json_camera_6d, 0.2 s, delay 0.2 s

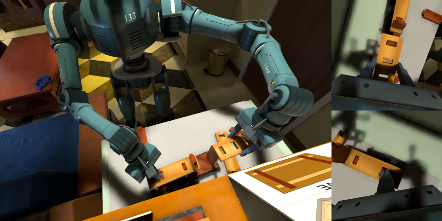R -31 232 535, 41 71 58, -57 69 -44, 0. L 235 109 490, -19 63 75, -35 -76 55, 56. Base. Camera 705, -7 -57 -82
{"right": {"position": [-0.031, 0.232, 0.535], "rotation": [0.712, 0.144, -0.688, -0.568, 0.694, -0.442], "gripper": 0.000}, "left": {"position": [0.235, 0.109, 0.490], "rotation": [-0.917, 0.157, -0.367, -0.350, -0.759, 0.550], "gripper": 0.056}, "base": [0.000, 0.000, 0.000]}

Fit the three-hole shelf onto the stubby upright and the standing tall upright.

{"right": {"position": [-0.031, 0.237, 0.543], "rotation": [0.715, 0.155, -0.681, -0.569, 0.696, -0.438], "gripper": 0.000}, "left": {"position": [0.204, 0.128, 0.496], "rotation": [-0.916, 0.155, -0.370, -0.350, -0.759, 0.549], "gripper": 0.046}, "base": [0.000, 0.000, 0.000]}
